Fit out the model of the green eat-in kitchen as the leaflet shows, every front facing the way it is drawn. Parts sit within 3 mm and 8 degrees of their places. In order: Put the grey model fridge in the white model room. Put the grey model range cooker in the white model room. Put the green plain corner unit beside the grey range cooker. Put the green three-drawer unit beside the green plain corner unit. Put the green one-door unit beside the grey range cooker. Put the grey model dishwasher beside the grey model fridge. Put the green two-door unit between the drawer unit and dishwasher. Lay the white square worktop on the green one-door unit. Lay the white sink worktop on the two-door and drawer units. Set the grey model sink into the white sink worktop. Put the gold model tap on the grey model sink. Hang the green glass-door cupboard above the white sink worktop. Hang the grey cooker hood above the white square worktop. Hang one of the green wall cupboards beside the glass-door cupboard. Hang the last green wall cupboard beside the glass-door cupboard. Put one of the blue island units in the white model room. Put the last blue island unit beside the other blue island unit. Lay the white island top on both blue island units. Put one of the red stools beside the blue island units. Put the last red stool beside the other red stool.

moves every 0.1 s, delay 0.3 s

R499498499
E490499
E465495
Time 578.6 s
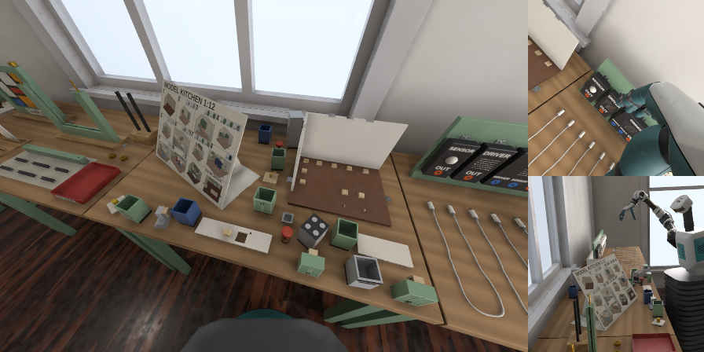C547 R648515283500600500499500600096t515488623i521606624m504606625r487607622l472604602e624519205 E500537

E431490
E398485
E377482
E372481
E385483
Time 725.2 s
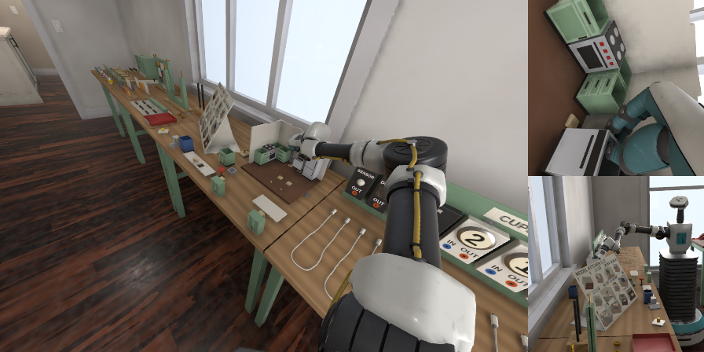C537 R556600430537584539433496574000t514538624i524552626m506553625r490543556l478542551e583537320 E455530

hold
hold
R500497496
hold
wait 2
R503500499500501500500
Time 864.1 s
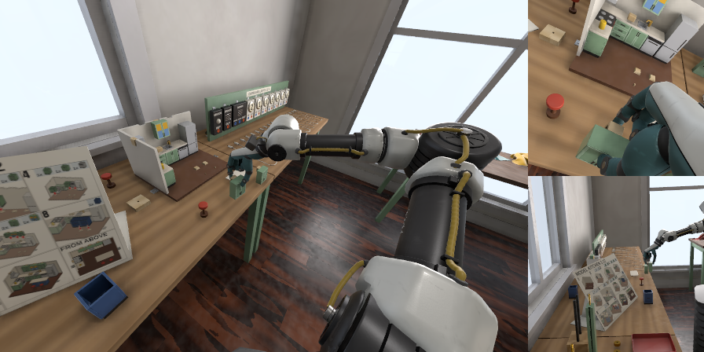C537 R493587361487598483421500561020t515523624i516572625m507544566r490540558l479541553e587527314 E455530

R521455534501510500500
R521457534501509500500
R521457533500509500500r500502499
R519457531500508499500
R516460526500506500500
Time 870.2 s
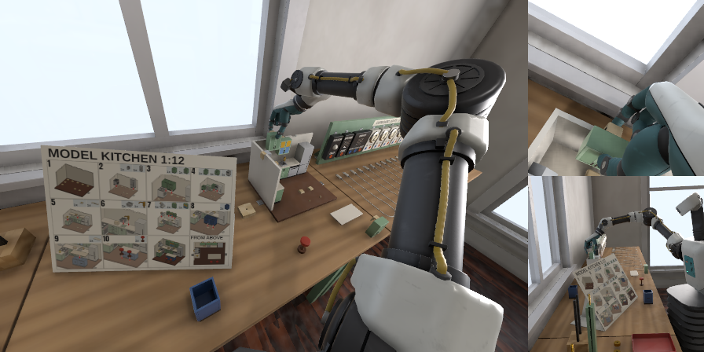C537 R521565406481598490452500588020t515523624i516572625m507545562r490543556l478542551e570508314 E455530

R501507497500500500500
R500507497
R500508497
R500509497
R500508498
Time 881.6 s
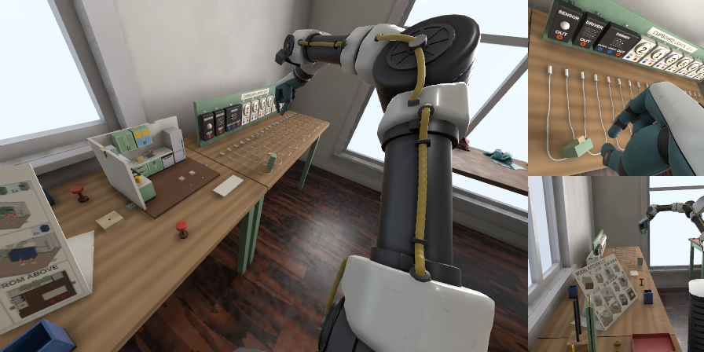C537 R524547413500600500455500589000t516535622i517556622m507545563r490543556l478542551e555500313 E455530

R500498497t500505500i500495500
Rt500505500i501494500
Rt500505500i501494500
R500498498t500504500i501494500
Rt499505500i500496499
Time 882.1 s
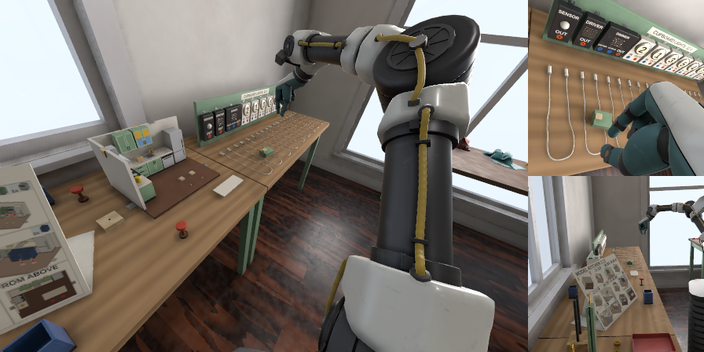C537 R524547413500600500455500589001t515535624i516558626m507543574r490541566l479539560e555500313 E455530

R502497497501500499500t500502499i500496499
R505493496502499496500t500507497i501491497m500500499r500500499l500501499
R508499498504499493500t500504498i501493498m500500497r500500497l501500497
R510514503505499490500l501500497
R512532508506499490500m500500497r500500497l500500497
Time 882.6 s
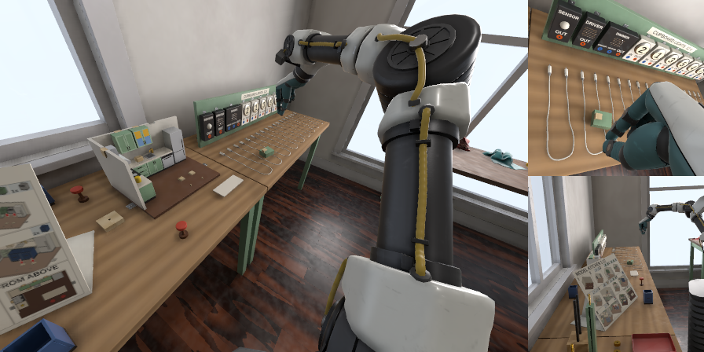C537 R524547413500600500455500589000t515540625i516552626m507543574r490541566l479539560e556500313 E455530

R513542513506498490500m500500497r500501498
R512544513506498491500r500501498l500501499
R511542512505499491500i501496499l500501499
R510537510505499493500
R509531509504499495500
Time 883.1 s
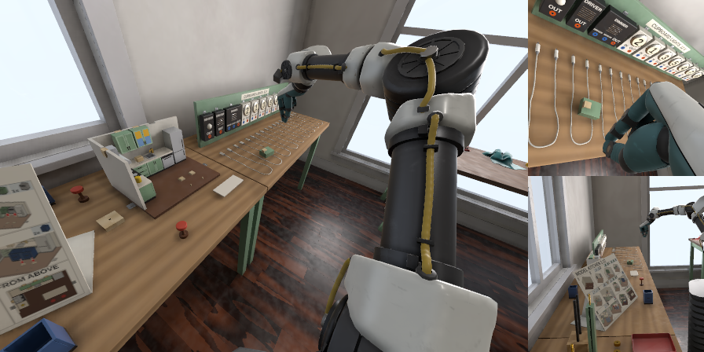C537 R530556417514599508453499588000t515539624i517550625m507544569r490541562l479539556e561503315 E455530

R507521505503499497500
R504510501t500504499i500497499
hold
R500497498
Ri501497499
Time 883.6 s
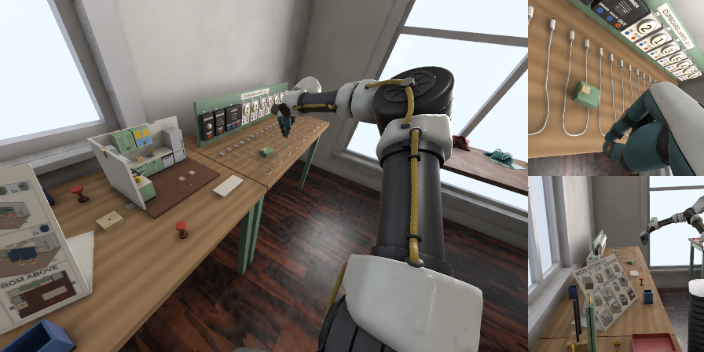C537 R534574423524596515451499587000t515539624i517550625m507544568r490541561l478540555e564512319 E455530

hold
Ri501498499
Rt500498500i500507502m500499504
Rt500482502i499522504m499500520r500500501
Rt499468503i502540503m498525548r500500502l501500501
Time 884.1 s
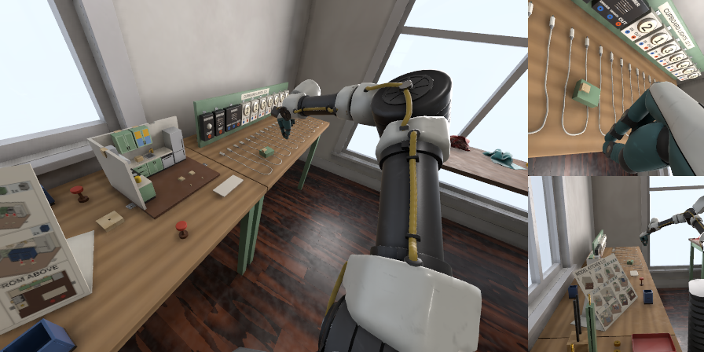C537 R535574423525596516451498587000t515539624i517550625m507544568r490541561l478540555e565513320 E455530

Rt500456499i505545498m499549549l500500502
Rt501466496m501559531r500500502
Rt501480495i504515496r500500502l500500502
Rt500492498i502507498m501519500r500500502
Rl500500502
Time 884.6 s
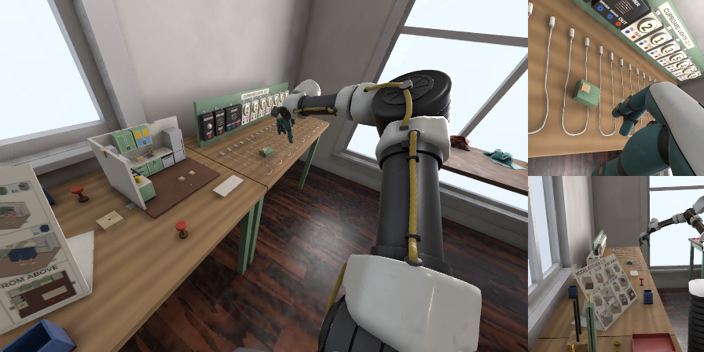C537 R535574423525596516451498587071t514500626i521595627m505577623r490541563l478540556e565513320 E455530

Rr500499501
Rr500499501 B499495505
Rl501499501 B498486513
B496476523
B495467531
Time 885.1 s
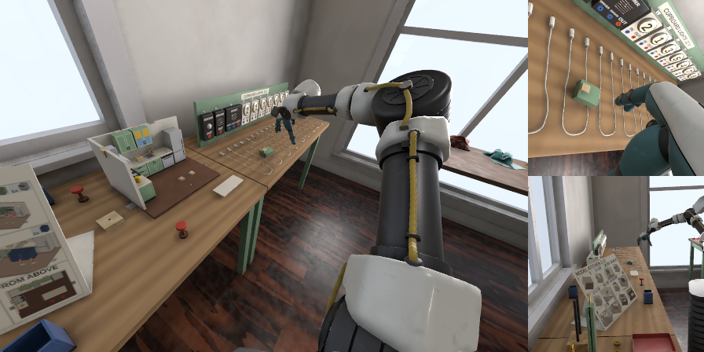C537 R535574423525596516451498587096t515487623i523606624m506607625r490541565l478540559e565513320 E455530

B494461537
B493456541
B493455543
B493456543
B494460539
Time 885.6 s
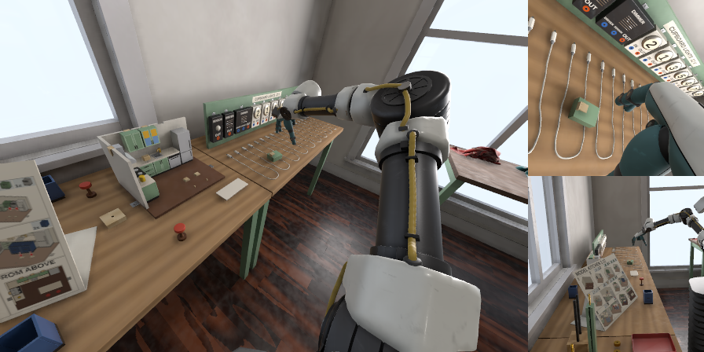C537 R535575423525596516451498587096t515487623i523606624m506607625r490540566l479539560e564513318 E455530

R498497497500500499500 B495465533
B496473525
B497483517
B499493507
R499497495
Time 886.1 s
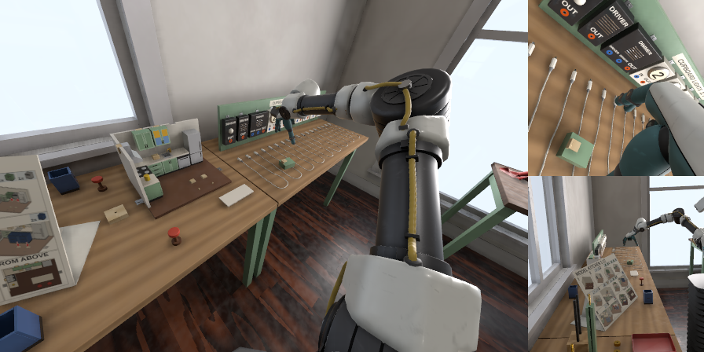C538 R534574423525596515451499587096t515487623i523606624m506607625r490540566l479539560e563512318 E455530

hold
hold
hold
hold
hold
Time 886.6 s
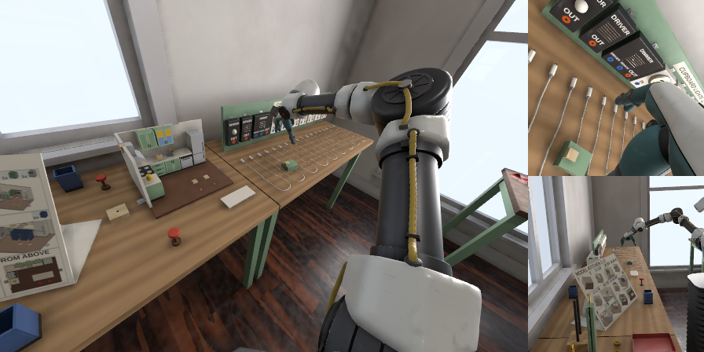C537 R534574423526595516451499587096t515487623i523606624m506607625r490540566l479539560e564512320 E455530

hold
hold
R504508501501500498500t500517502i500488501m500488500
R509520505503499496500
R516533510504499493500t500514501i500488500m500488500
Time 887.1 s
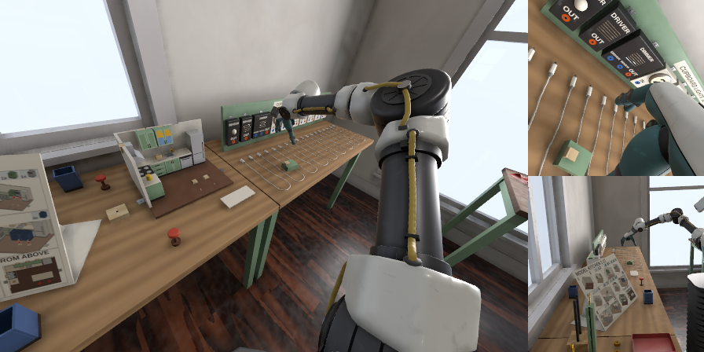C537 R535574423525596515451499587096t515487623i523606624m506607625r490540566l479539560e564512320 E455530

R518537512506499491500t500499500i501500500m500499500
R519540513507499489500t501510500i500494501m500493500r500500499l500500499
R517541511508498489500t500502500i500495500m500495500r500500501l500501500
R513538508507498490500i500497500m500495500r500500501l500500501
R509535505506499492500t500498499i500499499m500498500l500500501
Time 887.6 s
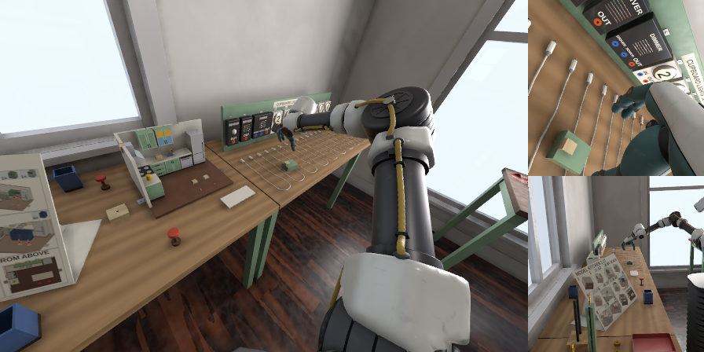C537 R541587428535591521450499587076t515503625i524593626m506594625r490540566l479539560e565519323 E455530

R505527502504499494500t501513499i500496500m500493499r500500498l500500499
R503521500503499496500t500500499i500499500m500499500r500500499l500500499
R501511499
Rt499493500r500500501
hold
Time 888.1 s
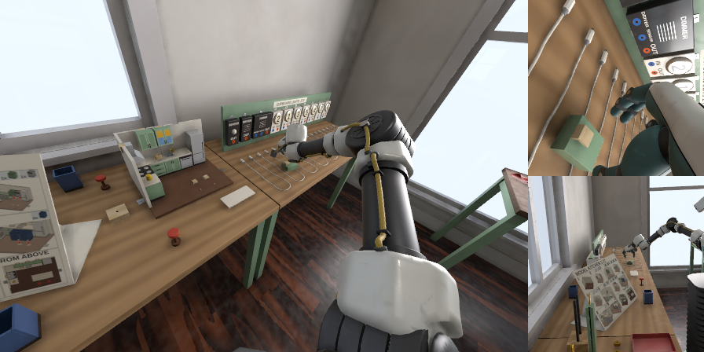C537 R546605432547583530448498586057t516513624i523586626m506584625r490540565l479539559e565530327 E455530

hold
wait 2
R500507498
R500516498
R500522498
R500520498
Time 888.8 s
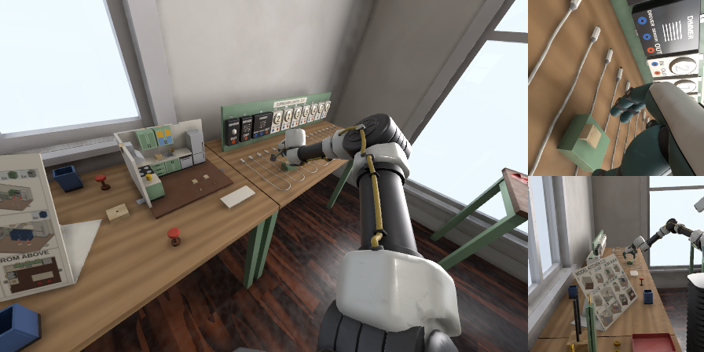C537 R547607433547583531448497585066t515506624i523587626m506587625r490540566l478539559e564532328 E455530

R500516498
R501511498
R501505498
hold
hold
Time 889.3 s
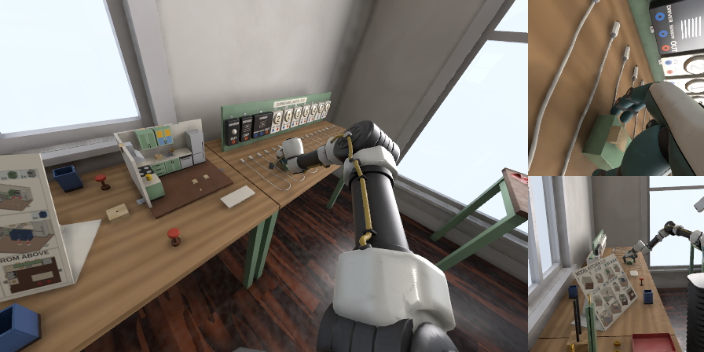C537 R547617432547583531448498585066t515506624i523587626m506587625r490540566l478539559e561536330 E455530

R500497498
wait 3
R500497498
hold
R500497498
hold
hold
Rt500506500i500496500m500495500
hold
Rt500505500i500496500m500495500
Rt500504500i500496500m500495500
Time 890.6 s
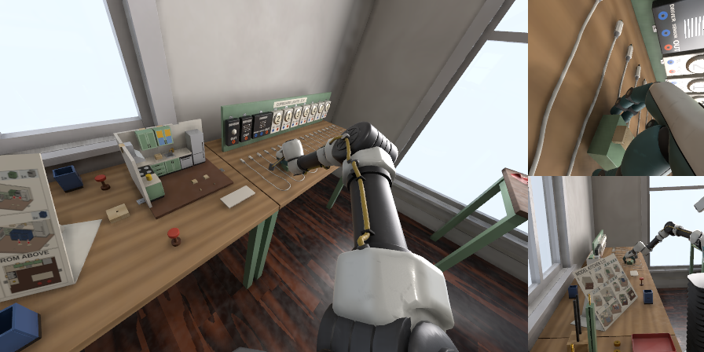C537 R547618432547583531448497585065t515506624i523587626m506587625r490540566l478539559e561537330 E455530

Rt500504500i500495500m500495500
Rt500504500i500495500m500495500
Rt500499500i500495500m500499500
Ri500498500
Rt501511499i500496499m500495498r500500499
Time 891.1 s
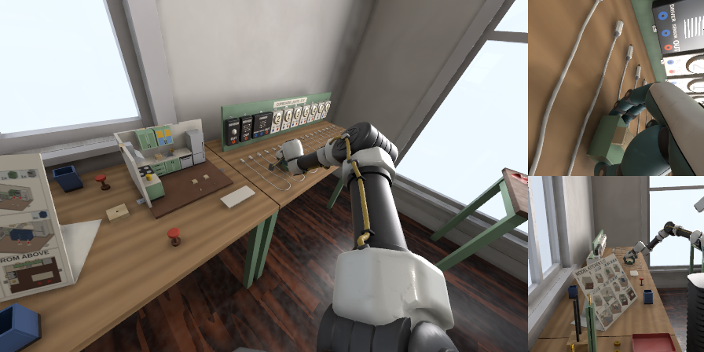C537 R547618432547583531448497585050t515514624i523579626m506579626r490540566l478539559e561537330 E455530

Rt502523496i499492498m500489497r500500497l501500497
Rt502531493i499487497m500486496
Rt502529494r500500497
R500493498t502529493i499485498m499485496r500500497l501500498
R500485498l500500498
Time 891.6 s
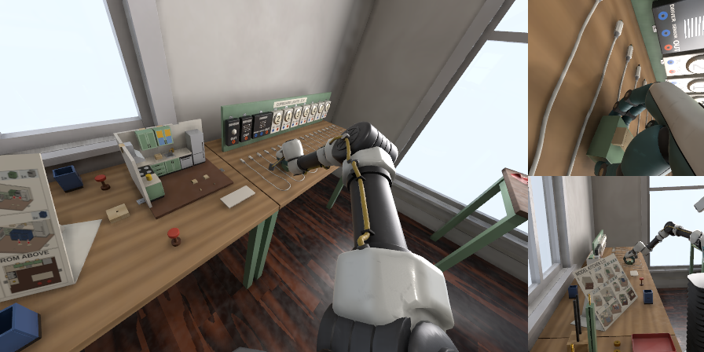C537 R547618432547583531448497585047t515515624i523577625m506577625r490540564l479539557e561537330 E455530

R500477498r500500497l500500498
R500474497m500485496l500500498
R500477498r500501497l500501498
R500486498
hold
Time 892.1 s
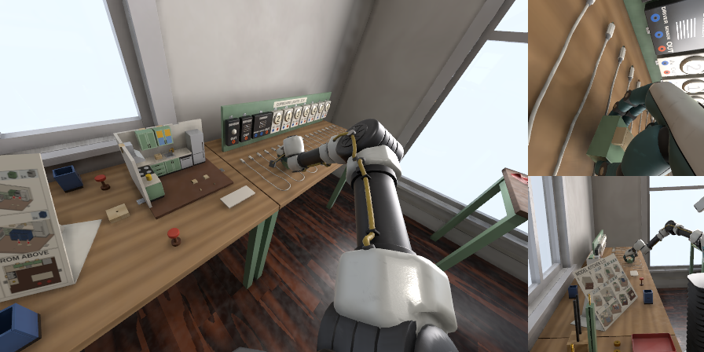C537 R547613432547583531448497585046t515516624i524577625m506577625r491540560l479539554e563535329 E455530

Rr499501498l500501499
R500498498
R499498497500499499500
R497497495500495493500r500502499l500501499
R495497493499489486500
R491496490498483480500
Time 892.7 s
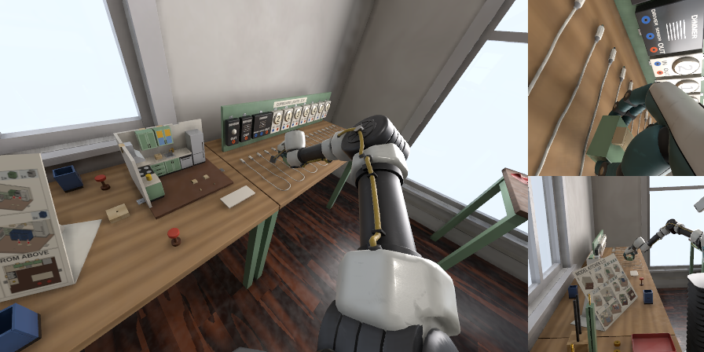C537 R547609432547583531448498585046t515516624i524577625m506577625r490542556l478541552e564533328 E455530

R489496488497479476500
R488495488497477473500
R487494488497476472500
R486494488498476473500
R485493488498476473500
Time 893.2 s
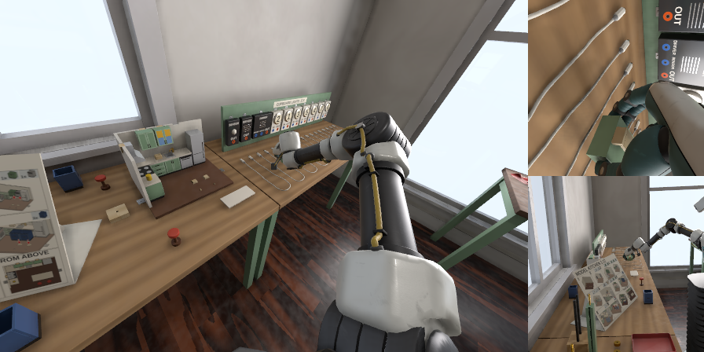C537 R543608429560568542431517570046t515516624i524577625m506577625r490543556l478542551e564531328 E455530

R485493489499476473500
R483492489499475473500
R481492488499475473500
R480492487499476473500
R479492487500476473500
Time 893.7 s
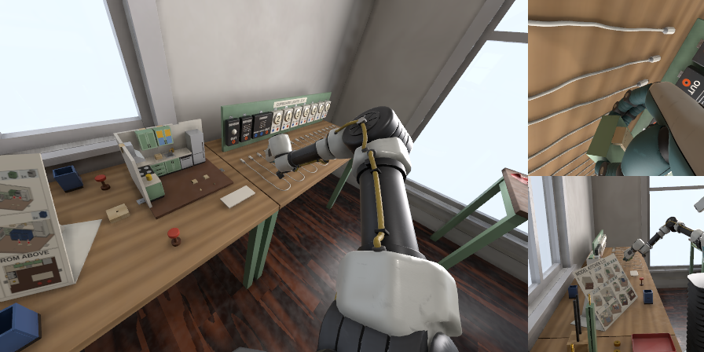C537 R537605425563540566425553539046t515516624i524577625m506577625r490543556l478542551e563528327 E455530

R479492487500475473500
R477491486501475473500
R476491485501475473500
R475492484502475473500
R475493484502475474500
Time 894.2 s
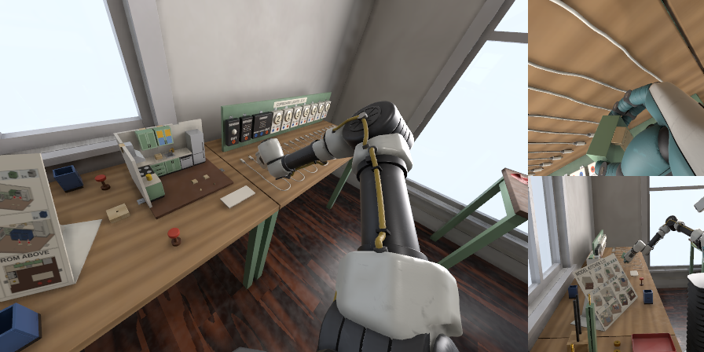C537 R526601421543516589446583511046t515516624i524577625m506577625r490543556l478542551e561526327 E455530

R474494483503475474500
R473494481504475474500
R472495479505475473500
R472495478505475474500
R472496477505475474500
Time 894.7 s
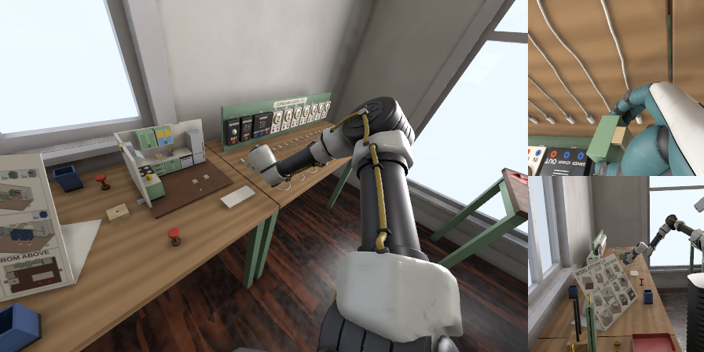C537 R512598414506500600485599500046t515516624i524577625m506577625r490543556l478542551e560524327 E455530

R472496475506475474500
R472497474507475474500
R473498472507475474500
R473499471508475474500
R473499469509475475500
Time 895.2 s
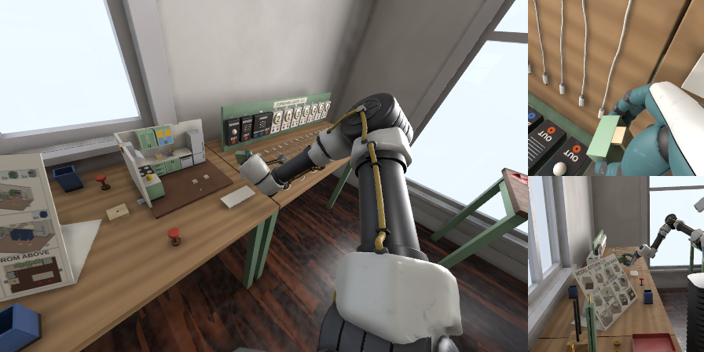C537 R497597403464498593527595513046t515516624i524577625m506577625r490543556l478542551e559523327 E455530

R474500468510475475500
R475500466510475475500
R476501464511475475500
R477501463512475476500
R479501463513476477500
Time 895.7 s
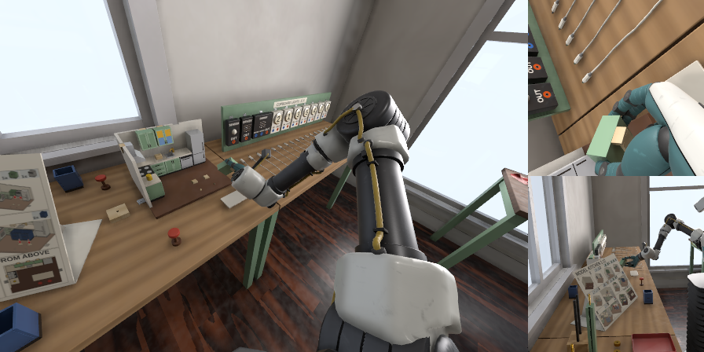C537 R483598388430509571553574543046t515516624i524577625m506577625r490543556l478542551e557522327 E455530

R480501463514476477500
R484500468512480481500
R489500474510484486500
R491500479508487489500
R492500479508488489500
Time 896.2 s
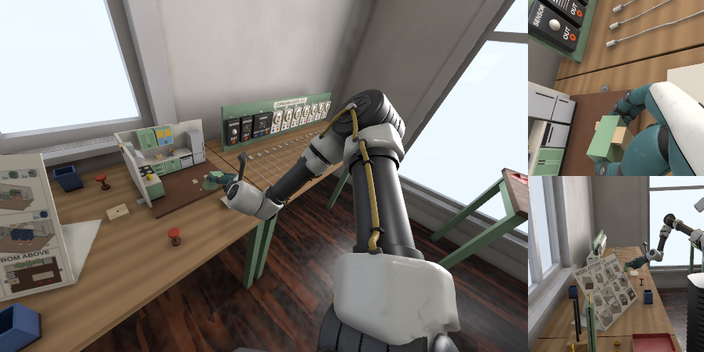C537 R472600370414529543551539576046t515516624i524577625m506577625r490543556l478542551e555522327 E455530

R490499475510486487500
R490500471512484485500
R491499473512485486500
R494499479510488490500
R497498488506493495500
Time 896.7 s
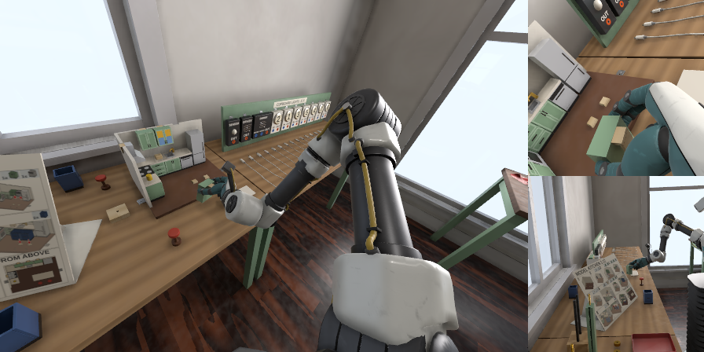C537 R467601358414542528537516591046t515516624i524577625m506577625r490543556l478542551e553522328 E455530

R499499494502497498500
hold
hold
R500498499
R500500499
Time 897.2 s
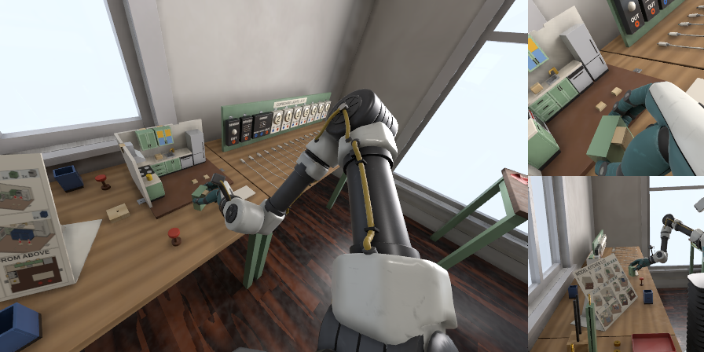C537 R466602351416550521525501597046t515516624i524577625m506577625r490543556l478542551e552522328 E455530

R500503499
R500506498
R500507499
R500507499500501500500
R500508500
R500508499
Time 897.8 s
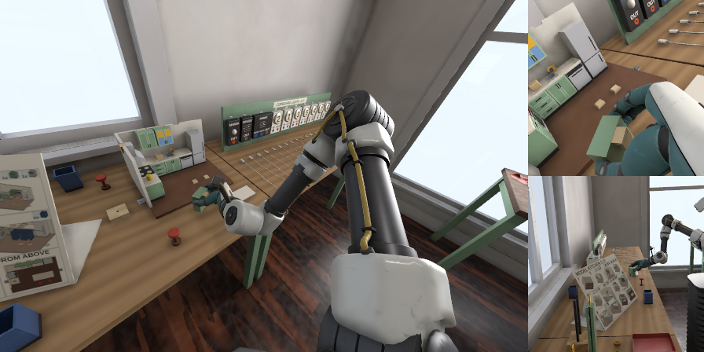C537 R465604351416550521525502597046t515516624i524577625m506577625r490543556l478542551e550523329 E455530

R500508499499500500500
R501507499
R500506499
R500505499
hold
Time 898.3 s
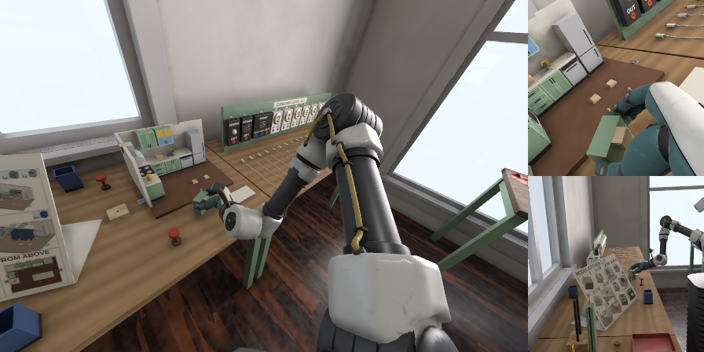C537 R466608351416550521526502597046t515516624i524577625m506577625r490543556l478542551e546525330 E455530

hold
hold
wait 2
R500499499
hold
hold
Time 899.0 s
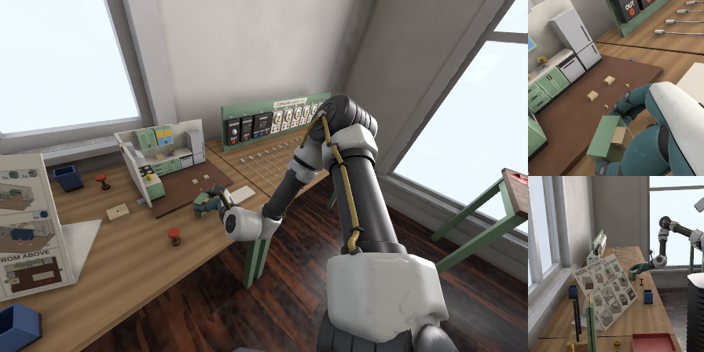C537 R466610351416550521526503597046t515516624i524577625m506577625r490543556l478542551e545526330 E455530

Rt501515498i499492499m500492499
Rt499500500i499500500m500499500
Rt500498500i500502500m500502500
Rt500497500i500505500m500504500
Rt500492500i500510500m500510500r500499502l500499501
Ri500507500m500508500r500496503l501497503
Rt500496500m500504500r500499505l500499504
Rr500499504l500499503
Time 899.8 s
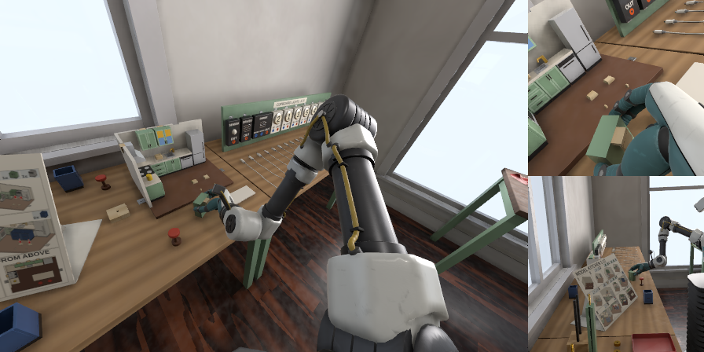C537 R466611351416550521526503597054t515512624i524581626m507581625r490543556l478542551e545526330 E455530

R500493498t500501500r500501505l500501504
R499485498l501499504
R499477499r500500503
R498473499l501499502
R503473507500505500500r500499501
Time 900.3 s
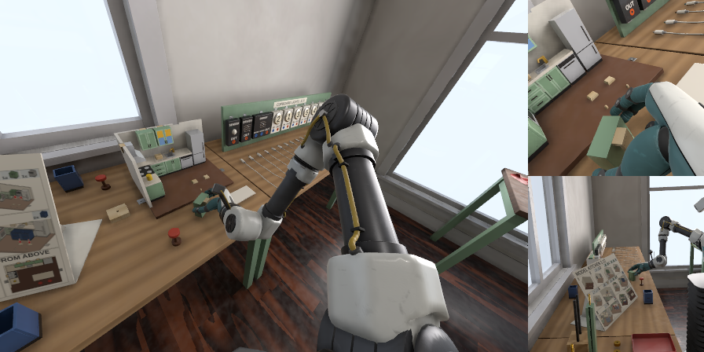C537 R466610351416550521526503597065t515507624i524586626m507587625r490541563l478540557e545526330 E455530

R511477520499512500500r500499501
R521480532498519500500
R528480538497524500500r500500501
R533480537497526500500
R537480535496528500500
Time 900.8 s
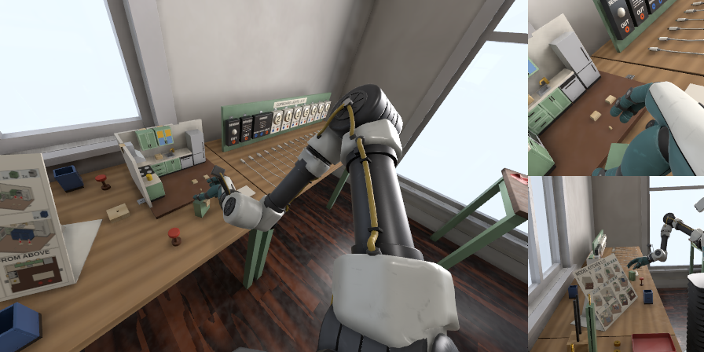C537 R468599357419551529535504594064t515507624i524586626m507587625r490540566l479539559e552520327 E455530

R541482531495528500500
R545482528494529500500
R549484523493530500500
R551486517492531500500
R553489509490532500500
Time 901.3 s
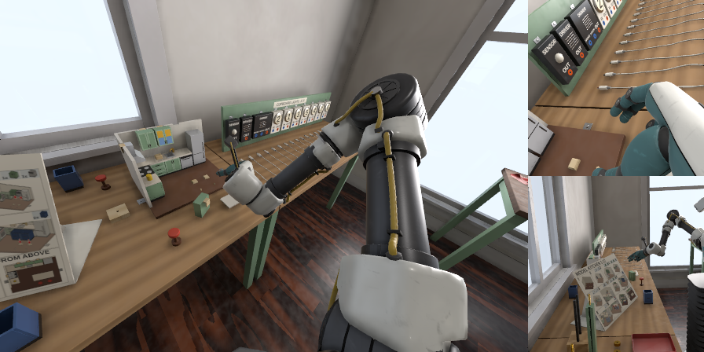C537 R486590375437554557571510569064t515507624i524586626m507587625r490540566l479539559e558515323 E455530

R554492502488533500500
R554495493486533500500
R552499485484532501500
R547502475483531501500
R541504468481531502500
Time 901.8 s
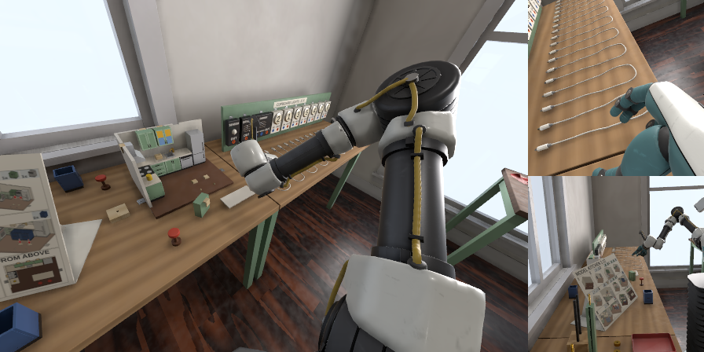C537 R512586382470564570596518523064t515507624i524586626m507587625r490540566l479539559e564510319 E455530

R534505460479529502500
R527506455477527503500
R521506449476525504500
R514505446475524505500
R507503446475521505500
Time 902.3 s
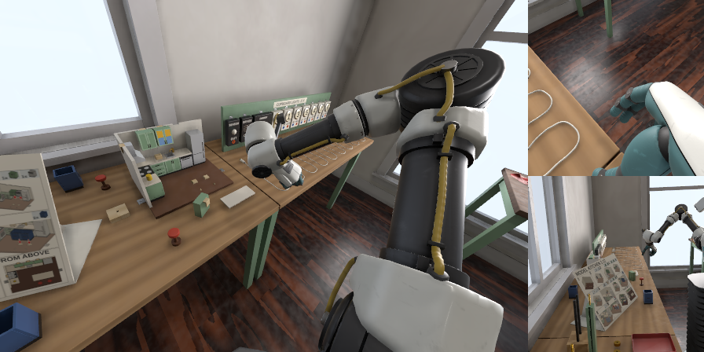C537 R533589368500584554593520470064t515507624i524586626m507587625r490540566l479539559e568506314 E455530

R501500447475518506500
R497498452478515506500
R495496459481512506500
R495496471486508504500
R497496485
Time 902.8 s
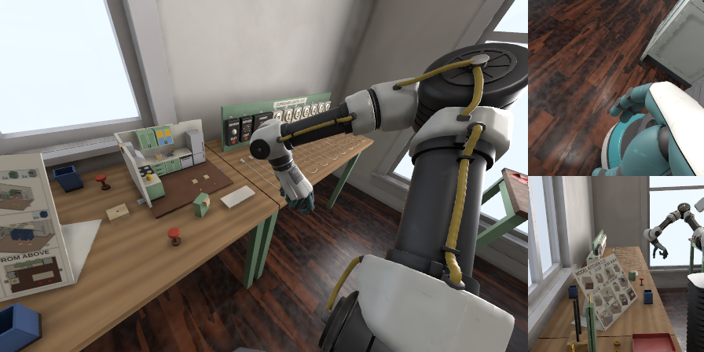C537 R538592342504599516575507434064t515507624i524586626m507587625r490540566l479539559e571504311 E455530

hold
hold
hold
Ri499501500m500499500
Rt500496501i498506501m499487496
Rt500489500i495513500m498466479
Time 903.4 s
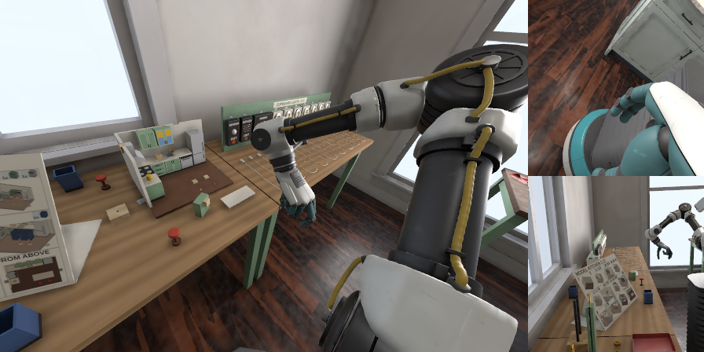C537 R536592332500600500568500427064t515507624i524586626m507587625r490540566l479539559e573504310 E455530

Rt501484499i494515498m499462461
Rt500486498i494512497m501475460
hold
Rt500497499m501497491
Rm500500494
Rm500500496
